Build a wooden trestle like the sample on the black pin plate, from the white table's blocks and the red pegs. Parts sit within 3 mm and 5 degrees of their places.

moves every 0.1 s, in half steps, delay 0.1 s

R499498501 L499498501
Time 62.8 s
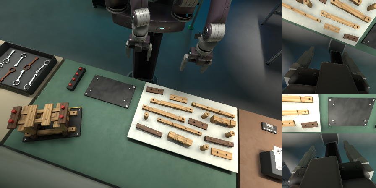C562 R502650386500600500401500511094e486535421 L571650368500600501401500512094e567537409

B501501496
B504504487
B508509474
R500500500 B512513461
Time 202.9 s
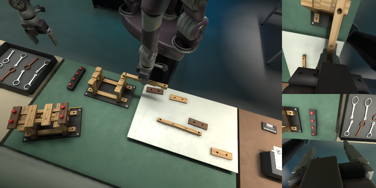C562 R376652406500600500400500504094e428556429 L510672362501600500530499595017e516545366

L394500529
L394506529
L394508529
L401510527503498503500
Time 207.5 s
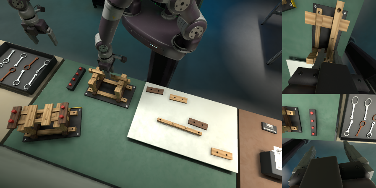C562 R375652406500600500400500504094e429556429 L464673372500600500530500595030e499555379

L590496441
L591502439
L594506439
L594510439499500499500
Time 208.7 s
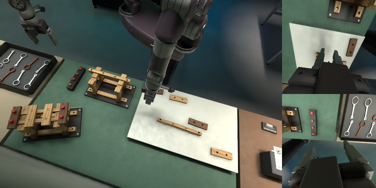C562 R376652406500600500400500504094e428556429 L521678334499600501531499595030e529553346

Re499504499 L594530442e563530438
L593532443e566532441
L593536443
L589536448
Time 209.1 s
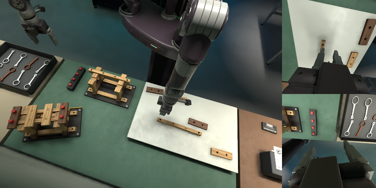C562 R376652406500600500400500504094e428557429 L540684322499600501532499595030e543558333

L582536452
L568536459497502497500
L555532468
L538526478500500497500
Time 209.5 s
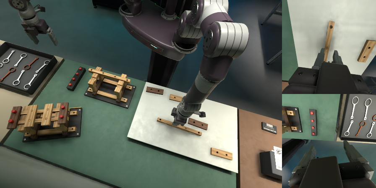C562 R376652406500600500400500504094e429557429 L557692311499600501533499594030e557567326

L523518486
L514508493
hold
L501500501
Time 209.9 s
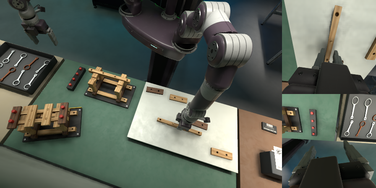C562 R376652406500600500400500504094e429557429 L562696307500600501533499594030e561571323

hold
hold
hold
hold
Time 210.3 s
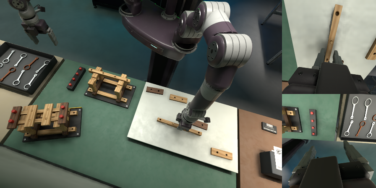C562 R376652406500600500400500504094e429557429 L562696307501600501533499594030e561572323

L500498503
L499498504
hold
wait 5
L501506501
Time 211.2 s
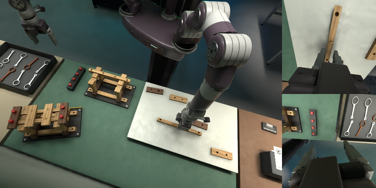C562 R376652406500600500400500504094e429557429 L562696308501600501533499594030e561571323

L500518503
L500532503499500501500
L500538500
L501528501
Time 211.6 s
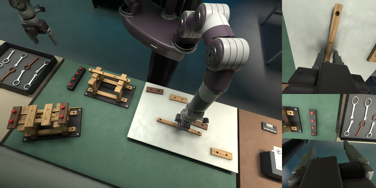C562 R376652406500600500400500504094e429557429 L562701308500600501533499594030e561575322

L500512503
L500502503
hold
hold
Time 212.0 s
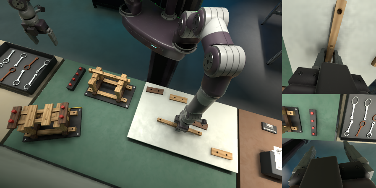C562 R376652406500600500400500504094e429557429 L562705308500600501533499594030e561579321

L501498501499500499480
hold
L501498501500500500500
hold
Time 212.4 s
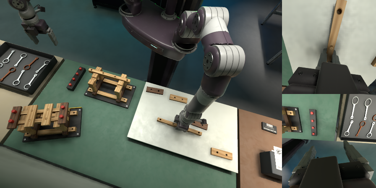C562 R376652406500600500400500504094e429557429 L562705308500600500533500594017e561579321

L496490504
L488474508
L474460514
L459452525
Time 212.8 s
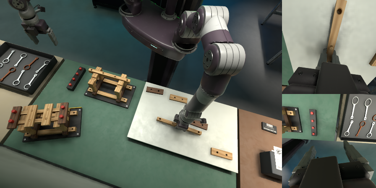C562 R376652406500600500400500504094e429557429 L561702308500600500533500594017e560577322

L451456529
L454468528
L467480519
L486492509
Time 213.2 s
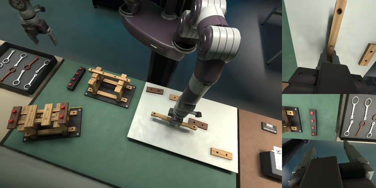C562 R376652406500600500400500504094e429557429 L551694313501600500533500594017e552568326

L499498504
hold
hold
L492494506499498501500
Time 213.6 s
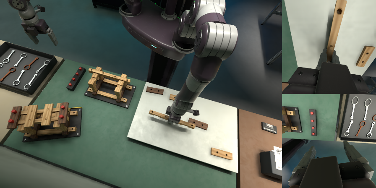C562 R376652406500600500400500504094e429557429 L549693314501600500533500594017e551567327

L478488513
L459478522
L441468533
L427460540
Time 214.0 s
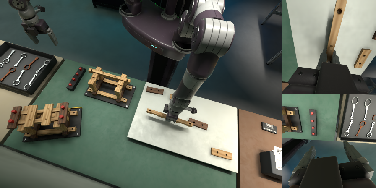C562 R376652406500600500400500504094e429557429 L544690317500600500532500595017e547565329

L419456546
L415454548
L415454548501500501500
L415454548
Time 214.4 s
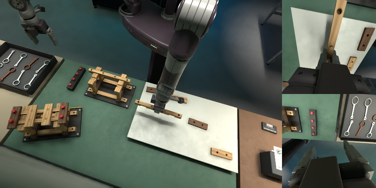C562 R376652406500600500400500504094e429557429 L528682325500600499532501595017e533556339

L415456548
L414464549503498503500
L411474550
L408484550
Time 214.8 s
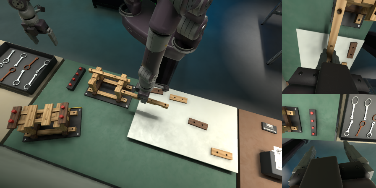C562 R376652406500600500400500504094e429557429 L509673335500600499531501595017e523549352

L408492553
L407496554501500501500
L408500553
L408504553
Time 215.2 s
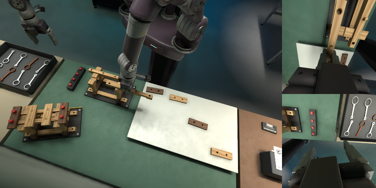C562 R375652406500600500400500504094e429557429 L489671346501600499531500595017e512550362

L410508551503498503500
L416510546501498501500
L426510541
L440510535
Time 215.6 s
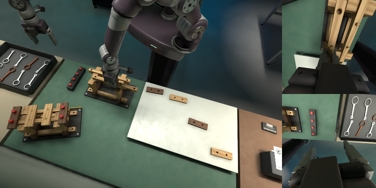C562 R375652406500600500400500504094e429556429 L469673356501600500530500595017e502556370

L455510527
L471506517
L484504510500500500500
hold
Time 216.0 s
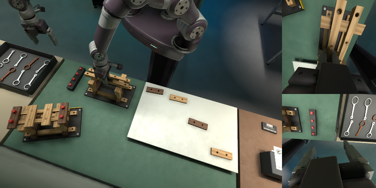C562 R375652406500600500400500504094e429556429 L459675362501600500530500595017e496560374

hold
hold
hold
L501498501
hold
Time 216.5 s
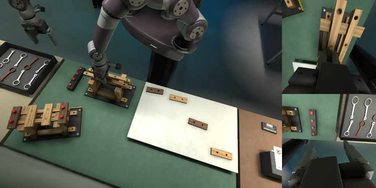C562 R376652406500600500400500504094e429556429 L458675362501600500530500595017e495561374

hold
hold
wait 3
L506496500
hold
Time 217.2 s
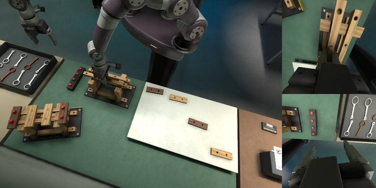C562 R375652406500600500400500504094e429556429 L457675362501600500530500595017e495561374

L504498498
hold
hold
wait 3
L501504501
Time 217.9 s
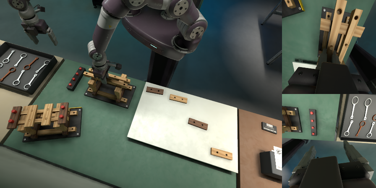C562 R375652406500600500400500504094e429556429 L458675362501600500530500595017e496561374

L501510501500498503500
L501516501
L504518501
L504520501
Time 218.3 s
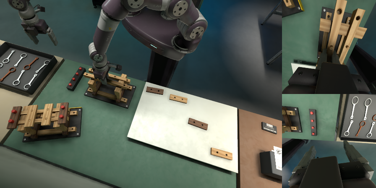C562 R375652406500600500400500504094e429556429 L457678362500600500529500596017e495563374

L503518500
L503514500
L503508500
L503502500
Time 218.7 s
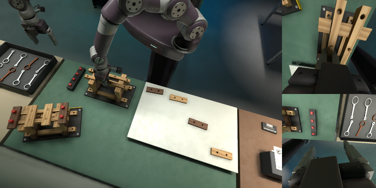C562 R375652406500600500400500504094e429556429 L458682362500600500529500596017e493566373

hold
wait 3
L503500500500500500514
L503500500500500500513
hold
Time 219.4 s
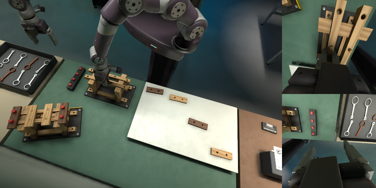C562 R375652406500600500400500504094e429556429 L457682362501600500529500596017e493566373

hold
L503492500
L504480501
L507462498
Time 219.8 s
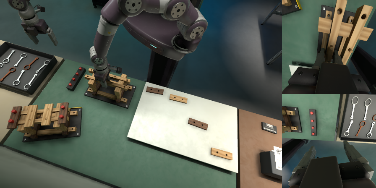C562 R375652406500600500400500504094e429556429 L458682362501600500529500596030e493566373

L517446493
L536448481501500501500
L561466464
L583484451
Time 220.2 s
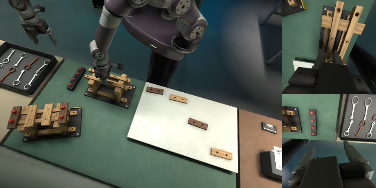C562 R375652406500600500400500504094e429556429 L461673360500600500529500596030e499558373

L593496446
L597504444499500499518
L597508444
L597510444499498499500
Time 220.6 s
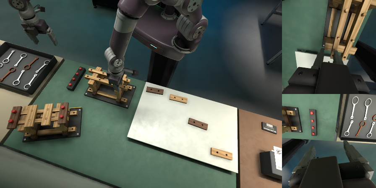C562 R376652406500600500400500504094e429557429 L480671350499600500529500596047e508552365

L598512443
Re500502497 L598512443e542500444
L600514444
L599514446
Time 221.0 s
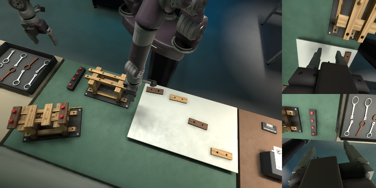C562 R376652406500600500400500504094e429557429 L500674338499600501529500596048e518551354

L599514446
L598514443
L600516444499498499500
L599514446
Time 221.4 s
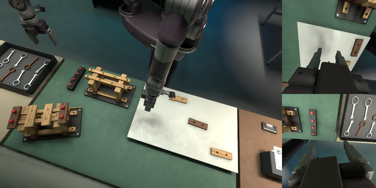C562 R376652406500600500400500504094e429557429 L520677326499600501529500596048e531552343

L599514446
L599516446
L599518446498498496500
L599518446
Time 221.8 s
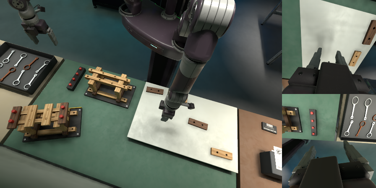C562 R376652406500600500400500504094e429557429 L541680315498600501528500596048e546556334

L599518446
L599518446
L597518447
L596520446
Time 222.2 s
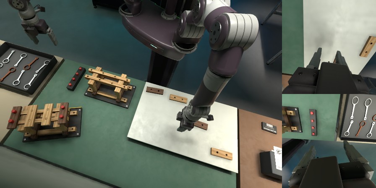C562 R376652406500600500400500504094e429557429 L561684303499600501527499596048e561562328

L594522447499498499500
L594522447
L594524447
L594526447
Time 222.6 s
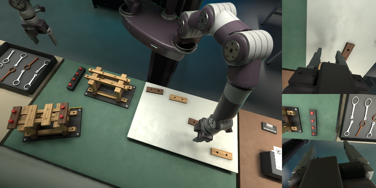C562 R376652406500600500400500504094e429557429 L581689291499600501527500596048e575571324

L594526447
L592526450
L585526455
L573522460
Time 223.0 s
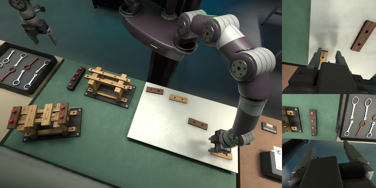C562 R376652406500600500400500504094e429557429 L601694280499600501526499596048e586584321

L558518468498498496500
L541512478
L528508487
L515504495
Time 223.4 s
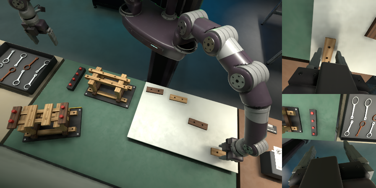C562 R376652405500600500400500504094e428557429 L613698273500600501526499597048e592597320

L506500500
hold
hold
hold
hold
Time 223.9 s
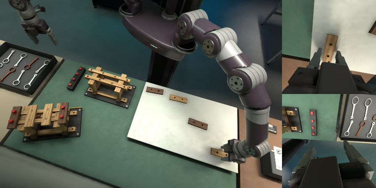C562 R376652406500600500400500504094e428557429 L616699272501600501526499597048e593599320

hold
L497498503
hold
L497496503
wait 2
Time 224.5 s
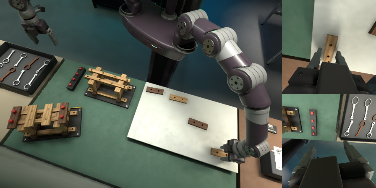C562 R376652406500600500400500504094e428557429 L616699272501600500526499597048e592599320

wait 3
L499508504
L500516506
L500518506
L500516503
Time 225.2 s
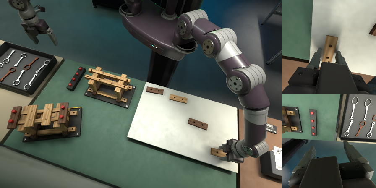C562 R376652406500600500400500504094e428557429 L616702272501600501526499597048e592600320

L500514503
L500508503
hold
hold
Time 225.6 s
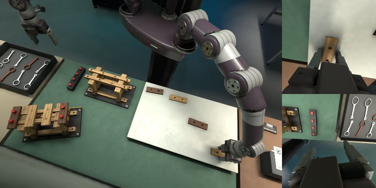C562 R376652406500600500400500504094e428557429 L616705272501600501526499597048e592603320

hold
L499498501500500500480
hold
hold
hold
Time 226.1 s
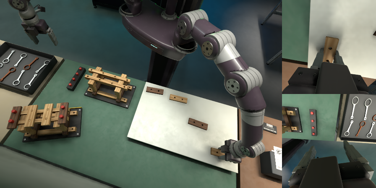C562 R376652406500600500400500504094e428557429 L616705272501600501526499597035e592604320

L496490504
L488476511500496500491
L473464519500492500500
L455462530499488501500
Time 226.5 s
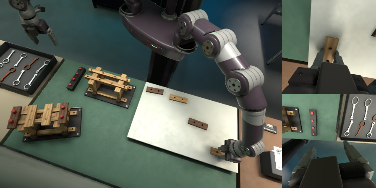C562 R376652405500600500400500504094e428557429 L614703273501600500524499597035e592600320

L448468534500486503500
L454478531501488501500
L467488522501492501500
L485494511501496501500
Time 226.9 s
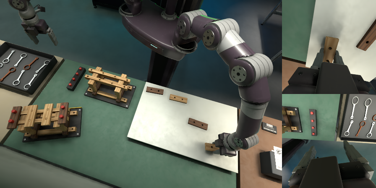C562 R376652406500600500400500504094e428557429 L605697279501600500516500599035e587587321

hold
hold
L500498503
L495496506500498500500
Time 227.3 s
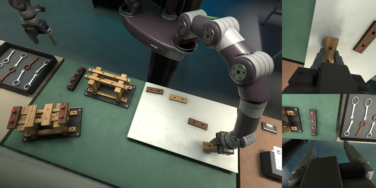C562 R376652406500600500400500504094e429557429 L603696280500600501514500599035e586586321

L485494511500496500500
L467490522500492500500
L447486536500486500500
L431480545500480500500
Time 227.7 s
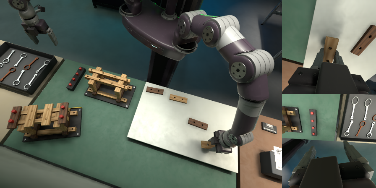C562 R376652406500600500400500504094e429557429 L599696282500600500511500599035e584583321

L417478552501478501500
L410476557500478503500
L410476557500476503500
Re500502500 L412474558501476501500e444456509
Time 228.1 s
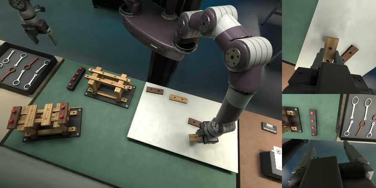C562 R376652406500600500400500504094e429557429 L582691292500600499495501600035e574572324

L412474558503476503500
L410476557501476501500
L410476557501476501500
L410474557501476501500
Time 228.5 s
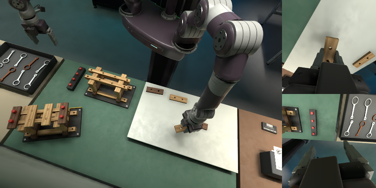C562 R376652406500600500400500504094e429557429 L563686304501600499476501597035e561563327

L410474557500476503500
L410474557502476504500
L410474554503476503500
L410476554501476501500
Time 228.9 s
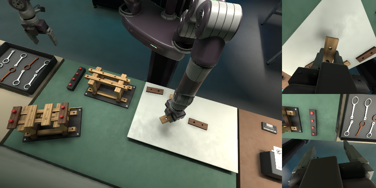C562 R376652406500600500400500504094e429557429 L543681315500600499459501591035e547556333

L409476555501476501500
L410474557501478501500
L410476557503478503500
L410476557502476504500
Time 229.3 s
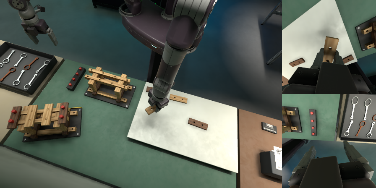C562 R376652406500600500400500504094e429557429 L524676327501600499444501583035e532551343

L409478558501476501500
L409478558501476501500
L407480557503476503500
L410482557503476503500
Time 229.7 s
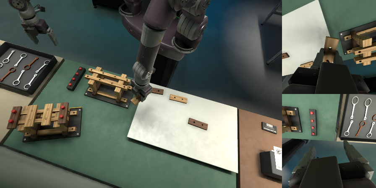C562 R376652406500600500400500504094e429557429 L504671338501600499430501571035e520548355

L410484557503476503500
L407488557502476504500
L409492558500476503500
L409496558501474501500
